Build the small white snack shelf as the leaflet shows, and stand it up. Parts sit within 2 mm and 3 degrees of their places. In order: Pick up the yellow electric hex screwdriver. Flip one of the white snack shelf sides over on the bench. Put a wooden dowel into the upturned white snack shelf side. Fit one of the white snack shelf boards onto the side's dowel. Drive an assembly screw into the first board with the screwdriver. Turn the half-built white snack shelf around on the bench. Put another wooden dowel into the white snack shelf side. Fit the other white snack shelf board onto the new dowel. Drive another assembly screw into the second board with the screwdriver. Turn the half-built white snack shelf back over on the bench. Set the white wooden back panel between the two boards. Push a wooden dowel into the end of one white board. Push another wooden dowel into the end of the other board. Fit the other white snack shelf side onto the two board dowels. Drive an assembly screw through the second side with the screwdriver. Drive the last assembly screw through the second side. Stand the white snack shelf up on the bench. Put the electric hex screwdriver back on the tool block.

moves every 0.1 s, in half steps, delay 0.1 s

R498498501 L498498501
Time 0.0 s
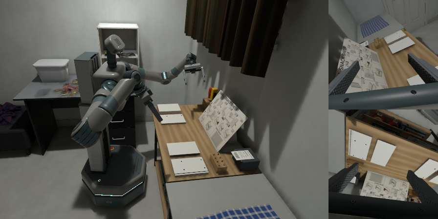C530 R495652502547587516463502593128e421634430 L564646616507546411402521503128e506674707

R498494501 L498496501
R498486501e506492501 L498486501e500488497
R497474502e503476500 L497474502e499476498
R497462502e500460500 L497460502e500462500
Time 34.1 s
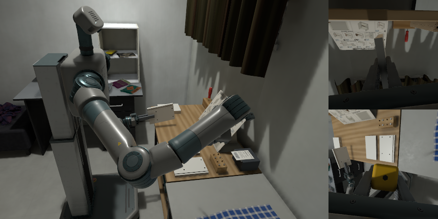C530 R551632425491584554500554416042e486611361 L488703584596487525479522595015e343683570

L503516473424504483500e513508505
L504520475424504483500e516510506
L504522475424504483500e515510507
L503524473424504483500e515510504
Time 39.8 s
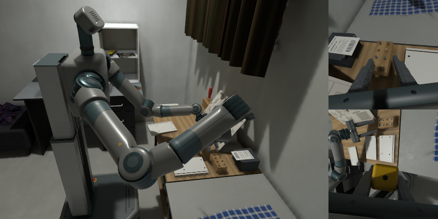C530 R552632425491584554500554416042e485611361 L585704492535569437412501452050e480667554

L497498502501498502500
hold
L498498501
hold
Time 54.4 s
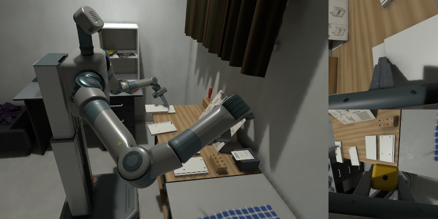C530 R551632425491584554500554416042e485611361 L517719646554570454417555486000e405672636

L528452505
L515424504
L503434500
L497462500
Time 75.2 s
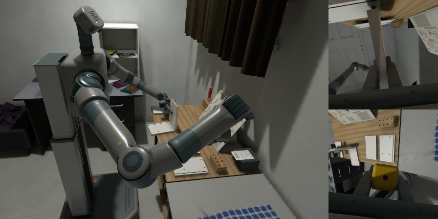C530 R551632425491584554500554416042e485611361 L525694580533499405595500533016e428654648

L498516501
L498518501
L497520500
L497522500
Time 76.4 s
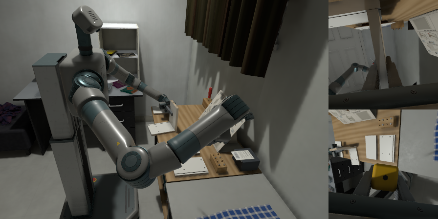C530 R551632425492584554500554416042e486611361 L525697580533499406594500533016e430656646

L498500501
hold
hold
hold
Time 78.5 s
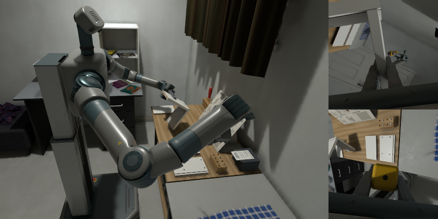C530 R552632425491584554500554416042e485611361 L523667580532500405546412515016e418649654

L493518500520500435500
L494526499521500436500
L493532497523500435500
R501500504499500498500 L493536497522500433500
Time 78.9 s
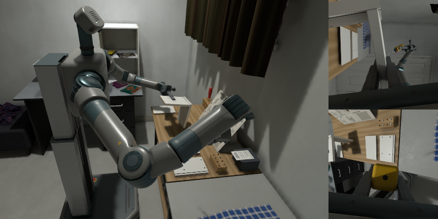C530 R552632425491584554500554416042e485611361 L522670580532500405512401504016e417653651

R516518533491498491500 L492542499522500433500
R537538567484496484500 L492546499522500433500
R550552592479494478500 L493548500522500433500
R556556600478496476500 L496550501522500433500
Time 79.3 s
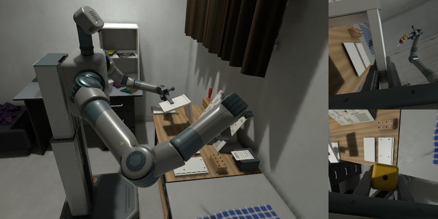C530 R554635430494587550503550413042e488612364 L521678579532500405472404490016e416661645

R555554598480496475500 L494550499523500432500
R554554597480496475500 L493546497524500434500
R555554596479494473500 L492544499524500434500
R555554596477494475500 L492542499523500435500
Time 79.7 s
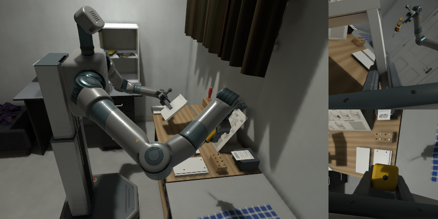C530 R565646448506592538512537408042e499617375 L521687579532500405437426478016e416668639

R556552597477496475500 L494538499522500433500
R556552597477496475500 L494532499522500433500
R556552597477496475500 L493528497523500432500
R556552597478494476500 L493524497523500435500
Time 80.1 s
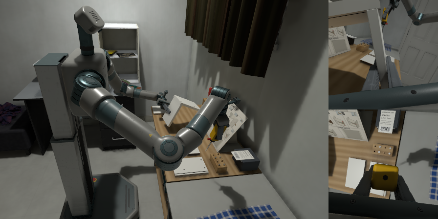C530 R577658468521595523520518404042e511622393 L520696579533500405411465469016e416675631

R556552593480496475500 L493530497518500449500
R551554586481496477500 L496538498512500462500
R537562562486496483500 L496540498
R520564535492498489500 L499534498503500490500
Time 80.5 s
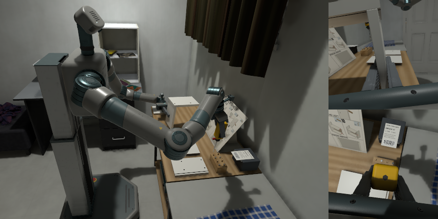C530 R586667482532594512524505403042e516624406 L519701579533501405406494467016e416678628

R505546511 L498520497
R500522500
R498502497 L498500497500500497500
hold
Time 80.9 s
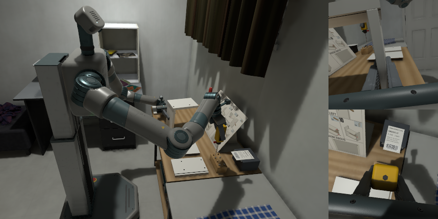C530 R589676487537593509525500403042e517628411 L519706579533500405405498467016e418679626

hold
hold
hold
R498496497
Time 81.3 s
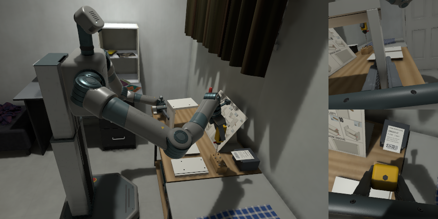C530 R589676487537593509525500403042e517628411 L519706579533500405405499467016e418679626

R499496496
hold
R498496497
hold
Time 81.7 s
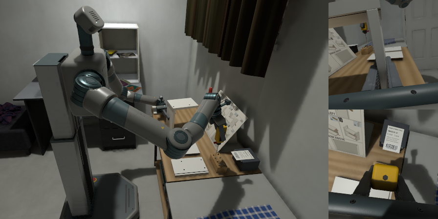C530 R589676487537593509525500403042e517628411 L519706579533500405405499467016e418679626

hold
hold
hold
hold
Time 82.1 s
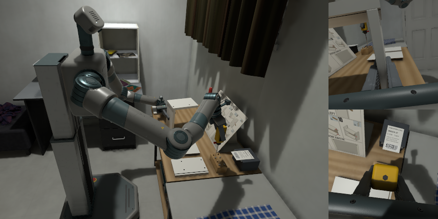C530 R589676487537593509525500403042e517628411 L519706579533500405405499467016e418679626

hold
R500504500
R503512500
R501514502
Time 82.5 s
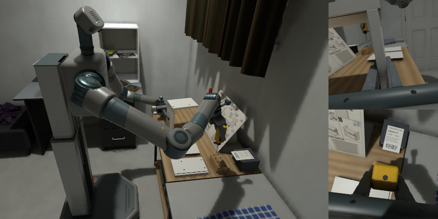C530 R589677487537593509525500403042e517628411 L519706579533500405405499467016e418679626

hold
R497504500 L496500498
R496508498
R496514498
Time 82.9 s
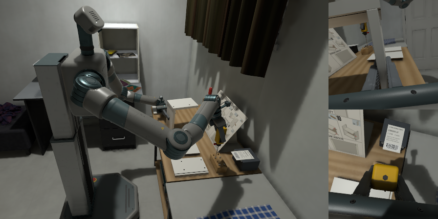C530 R589680487537593509525500403042e516630411 L519706579533500405405499467016e418679626

R499514498
R497510500
R497506500
R496506498498500501500
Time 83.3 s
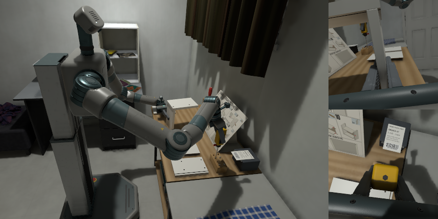C530 R589681487537592510525500403042e516630411 L519706579533500405405499467016e418679625

R498502497
R499478498e503498508
R499450498
R497424500
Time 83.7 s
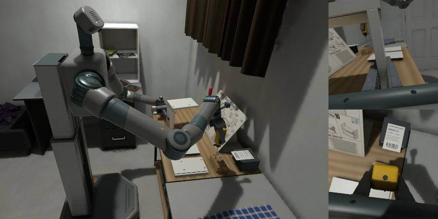C530 R589680487537593509525500403042e516630412 L519706579533500405405499467016e418679626

R494414502
R482414520500496500500
R468416542500490500500
R450418565500486500500
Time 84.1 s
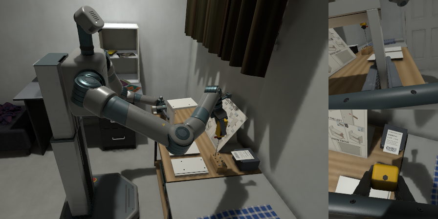C530 R587664490536593510527500404042e519622413 L519706579533500406406499467016e418679625

R438422578500482500500
R432430587500482500500
R430434591500480500500e520480559
R430438591500480500500
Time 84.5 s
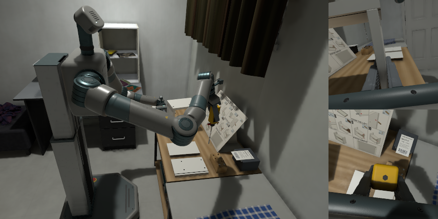C530 R577652503536593513536499407042e522618418 L519706579533500405405499467016e418679625

R426442593500480500500
R426446596500480500500e520450559
R424448597500478500500e518446561
R426450596501478502500e516448567
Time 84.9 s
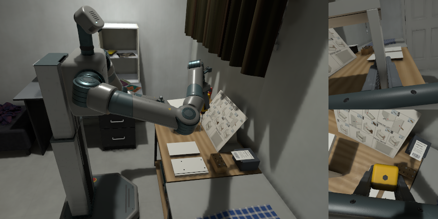C530 R564643520534592517548499412042e526613430 L519706579533500405405499467016e418679625

R423454596501478502500e513442567
R424456597500478500500e509446572
R423456599500478500500e505452577
R421458597500478500500e501468588
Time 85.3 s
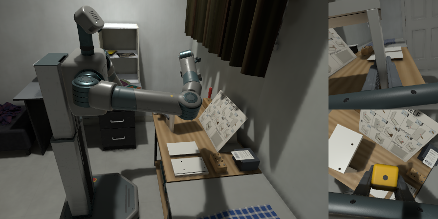C530 R551635538531593522559499419042e528602442 L519706579533500405405499467016e418679625

R421458597501478502500e497472586
R423458596502478499500e493470591
R424456597502480499500e488468591 Le506498501
R423456596500480500500e482472596
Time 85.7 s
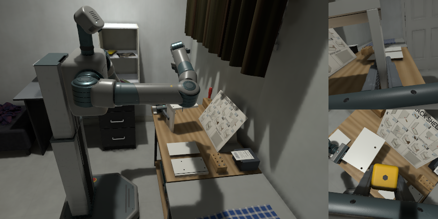C530 R537628556528593526570499428042e528596458 L519706579533500405405499467016e418679625

R426458593501480502500e480470593
R440488571501484502500
R460518548502488499500
R481524521
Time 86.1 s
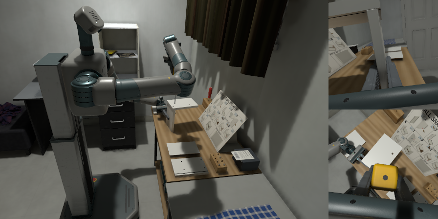C530 R525624573524593528578499437042e524592476 L519706579533500405405499467016e418679626

hold
R496500498
hold
hold
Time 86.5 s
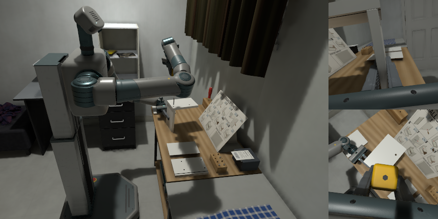C530 R524627574524593529578499438042e524593476 L519706579533500405405499467016e418679626

hold
hold
hold
hold
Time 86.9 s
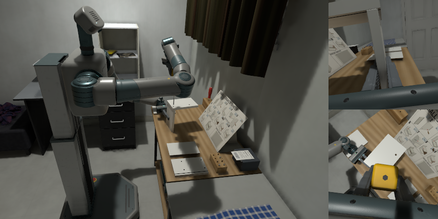C530 R524627574524593529578499438042e524593476 L519706579533500406406499467016e418679626

hold
hold
hold
hold
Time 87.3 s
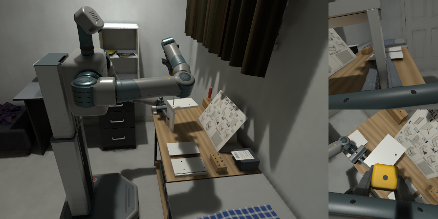C530 R524627574524593529578499438042e524593476 L519706579533500406406499467016e418679626

hold
hold
hold
hold
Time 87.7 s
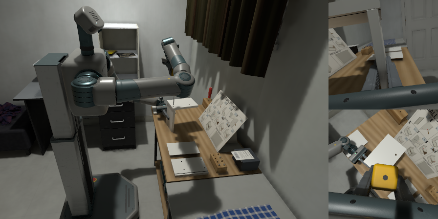C530 R524627574524593529578499438042e524593476 L519706579533500405405499467016e418679626

hold
hold
hold
hold
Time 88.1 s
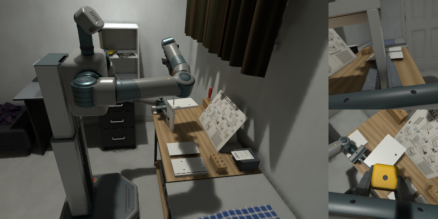C530 R524627574524593529578499438042e524593476 L519706579533500405405499467016e418679626

hold
hold
hold
hold
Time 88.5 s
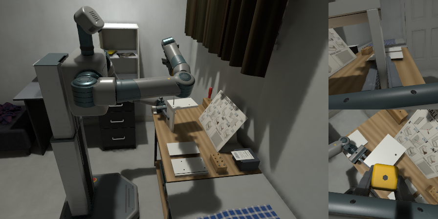C530 R524627574524593529578499438042e524593476 L519706579533500405405499467016e418679626

hold
hold
hold
hold
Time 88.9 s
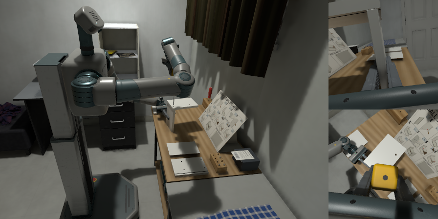C530 R524627574524593529578499438042e524593476 L519706579533500405406499467016e418679626

hold
hold
hold
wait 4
R497504495
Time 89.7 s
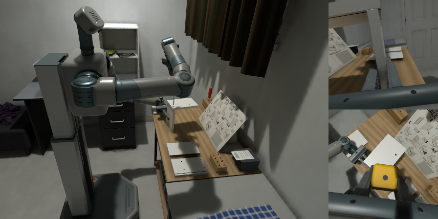C530 R524627574524593529578499438042e524593476 L519706579533500406406499467016e418679626

R497510495503500500500 L499498498
R497510495
R498504497
R498504497
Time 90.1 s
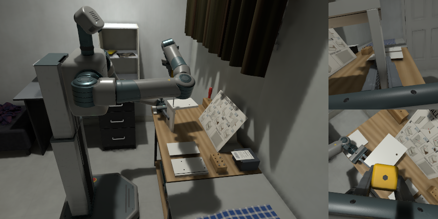C530 R524629574524592530578500438042e524595475 L519706579533500406406499467016e418679626

R498508497
R498514497
R498516497
R498516497
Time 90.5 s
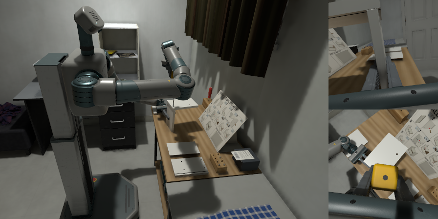C530 R524631574524592530578500438042e524596475 L519706579533500405405499467016e418679626

R498514497
R498508497
hold
hold
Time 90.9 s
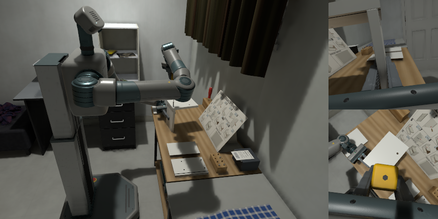C530 R524634573524592530578500438042e524598474 L519706579533499405405499467016e418679626

hold
hold
hold
R498502497
